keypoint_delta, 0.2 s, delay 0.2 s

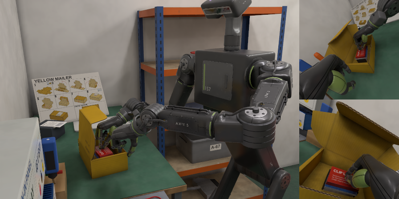R -212 486 1038, -25 92 -30, -90 -34 -28, 0, tips 15 44 123, 16 54 126, 6 44 74, -10 40 66, -22 39 59. L -101 432 874, -12 97 20, 86 20 -47, 13, tips 15 -27 124, 15 -67 126, 7 -44 73, -10 -41 66, -21 -40 59. Base. Camera 556, -1 27 96, 100 3 0

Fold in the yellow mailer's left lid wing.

R498505500502501500502502500t503524486i506470484m500500495r500500495l501501496 L498492470494497521496499502t500500500i500500500m500501501r500500500l499500499 B500500500
